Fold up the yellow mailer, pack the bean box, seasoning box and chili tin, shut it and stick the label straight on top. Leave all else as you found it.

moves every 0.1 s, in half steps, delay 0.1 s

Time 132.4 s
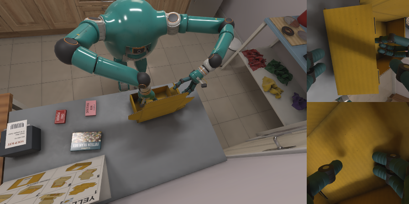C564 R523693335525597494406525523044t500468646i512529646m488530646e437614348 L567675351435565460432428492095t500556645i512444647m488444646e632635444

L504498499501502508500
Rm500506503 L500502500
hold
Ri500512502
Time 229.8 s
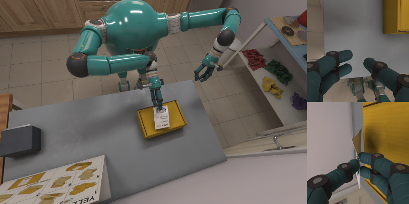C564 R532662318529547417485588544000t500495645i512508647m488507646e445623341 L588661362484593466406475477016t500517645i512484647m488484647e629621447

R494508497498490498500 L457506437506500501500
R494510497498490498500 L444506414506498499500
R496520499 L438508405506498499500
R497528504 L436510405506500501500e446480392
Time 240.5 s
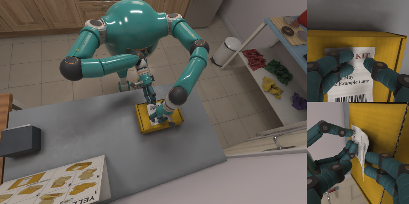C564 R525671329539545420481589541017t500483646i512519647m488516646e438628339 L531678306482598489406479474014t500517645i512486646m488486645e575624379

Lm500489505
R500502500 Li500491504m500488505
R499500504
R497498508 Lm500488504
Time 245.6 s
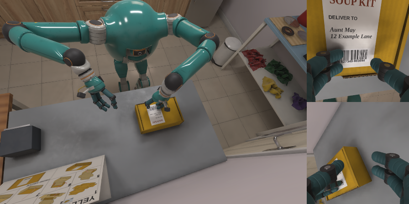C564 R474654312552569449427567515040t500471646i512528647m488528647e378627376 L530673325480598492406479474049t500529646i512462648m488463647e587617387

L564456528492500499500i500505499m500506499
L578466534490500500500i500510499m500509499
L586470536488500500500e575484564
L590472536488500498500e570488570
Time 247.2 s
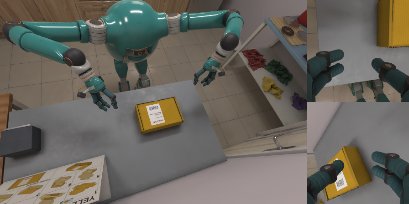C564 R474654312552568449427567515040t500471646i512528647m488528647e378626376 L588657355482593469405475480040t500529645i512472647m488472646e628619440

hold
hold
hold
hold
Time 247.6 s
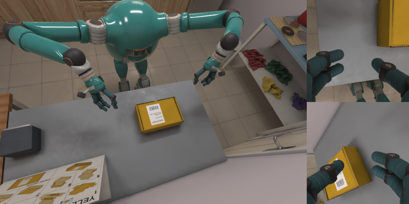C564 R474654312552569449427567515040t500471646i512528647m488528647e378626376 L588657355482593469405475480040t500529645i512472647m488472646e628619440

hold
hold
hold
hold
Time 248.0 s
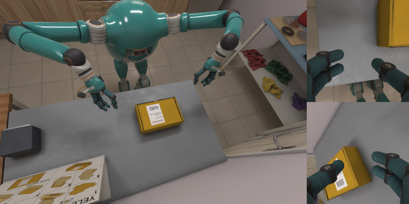C564 R474654312552569449427567515040t500471646i512528647m488528647e378626376 L588657355482593469405475480040t500529645i512472647m488472646e628619440

done
